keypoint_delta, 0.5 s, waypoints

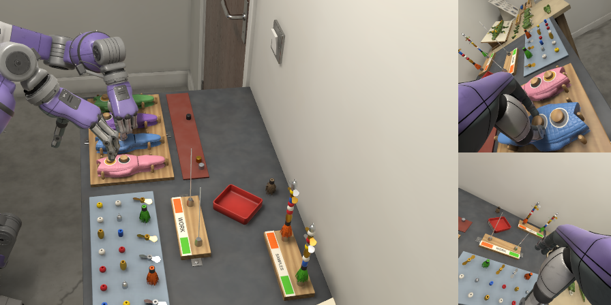R -245 786 929, 0 100 0, 100 0 -7, 96, tips 15 -12 123, 21 106 124, 4 106 125, -13 107 122. L -234 1031 1274, 0 100 -1, -45 1 89, 7, tips 15 -31 124, 16 -62 125, 6 -43 71, -10 -40 63. Base. Camera 1088, 4 65 76, 100 -6 0

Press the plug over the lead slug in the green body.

L500482500503499495497499507t500496499i500503499m500500496r500499497 B500500500
